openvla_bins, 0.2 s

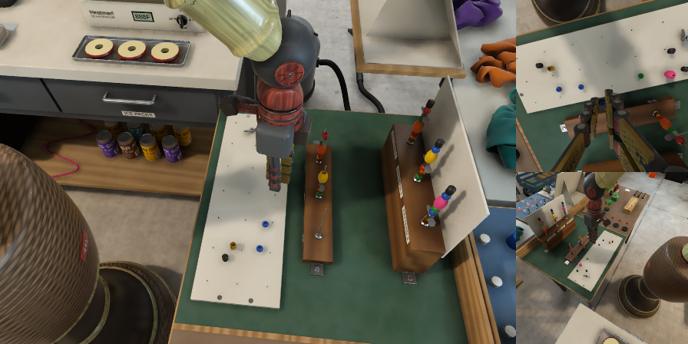R 35 13 680, 1 57 82, 28 -79 55, 11. Camera 665, -1 -57 -82

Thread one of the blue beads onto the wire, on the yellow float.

145 111 109 129 122 121 17
